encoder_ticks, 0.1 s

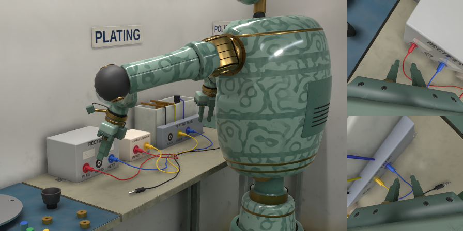R joints 82 58 -97 114 85 -87 -61, 462 -289 103, 23 -9 -97, -52 -85 -5, 30. L joints 73 70 -92 123 74 -87 -69, 425 340 102, 31 15 -94, 40 -92 -1, 31. Torso joints 339. Base. Camera -688 1380 578, 60 -76 -22, -78 -62 1
2976,2709,943,3345,3009,1061,1358,30,2877,2842,1005,3452,2886,1062,1267,31,339,0,0,2048

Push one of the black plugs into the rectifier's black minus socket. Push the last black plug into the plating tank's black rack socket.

2984,2722,922,3400,3014,972,1610,30,2868,2840,993,3524,2901,950,1500,31,339,0,0,2048
